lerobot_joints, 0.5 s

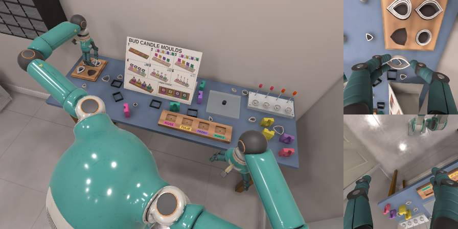R joints 130 103 -68 133 124 -101 -27, 332 -280 211, 0 0 -100, 0 100 0, 126, tips 0 -75 146, 12 74 147, -12 74 147. L joints 114 131 -94 89 -73 88 13, 305 657 120, 1 -2 -100, 85 53 0, 41, tips 0 29 146, 12 -28 146, -12 -30 146. Torso joints 366. Base. Camera 5 -298 929, 39 39 -83, 74 -68 3
{"right_j1.pos": 129.7, "right_j2.pos": 103.5, "right_j3.pos": -67.6, "right_j4.pos": 133.3, "right_j5.pos": 123.7, "right_j6.pos": -100.5, "right_j7.pos": -26.8, "right_grip.pos": 100, "right_thumb_x.pos": 0.0, "right_thumb_y.pos": -74.9, "right_thumb_z.pos": 145.6, "right_index_x.pos": 11.5, "right_index_y.pos": 73.6, "right_index_z.pos": 146.7, "right_middle_x.pos": -11.5, "right_middle_y.pos": 73.6, "right_middle_z.pos": 146.7, "left_j1.pos": 114.1, "left_j2.pos": 131.4, "left_j3.pos": -93.7, "left_j4.pos": 88.6, "left_j5.pos": -72.6, "left_j6.pos": 88.3, "left_j7.pos": 13.0, "left_grip.pos": 32, "left_thumb_x.pos": 0.0, "left_thumb_y.pos": 28.9, "left_thumb_z.pos": 145.5, "left_index_x.pos": 11.5, "left_index_y.pos": -28.5, "left_index_z.pos": 146.4, "left_middle_x.pos": -11.5, "left_middle_y.pos": -29.6, "left_middle_z.pos": 146.4, "t1.pos": 366.4, "forward.pos": 0.0, "left.pos": 0.0, "turn_left.pos": 0.0}

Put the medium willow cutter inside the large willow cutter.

{"right_j1.pos": 129.7, "right_j2.pos": 103.5, "right_j3.pos": -67.6, "right_j4.pos": 133.3, "right_j5.pos": 123.7, "right_j6.pos": -100.6, "right_j7.pos": -26.8, "right_grip.pos": 100, "right_thumb_x.pos": 0.0, "right_thumb_y.pos": -74.9, "right_thumb_z.pos": 145.6, "right_index_x.pos": 11.5, "right_index_y.pos": 73.6, "right_index_z.pos": 146.8, "right_middle_x.pos": -11.5, "right_middle_y.pos": 73.6, "right_middle_z.pos": 146.8, "left_j1.pos": 110.1, "left_j2.pos": 114.7, "left_j3.pos": -107.9, "left_j4.pos": 46.9, "left_j5.pos": -59.6, "left_j6.pos": 84.3, "left_j7.pos": -12.6, "left_grip.pos": 21, "left_thumb_x.pos": 0.0, "left_thumb_y.pos": 25.9, "left_thumb_z.pos": 144.9, "left_index_x.pos": 11.5, "left_index_y.pos": -25.9, "left_index_z.pos": 145.8, "left_middle_x.pos": -11.5, "left_middle_y.pos": -26.3, "left_middle_z.pos": 145.8, "t1.pos": 366.1, "forward.pos": 0.1, "left.pos": -0.1, "turn_left.pos": 0.0}
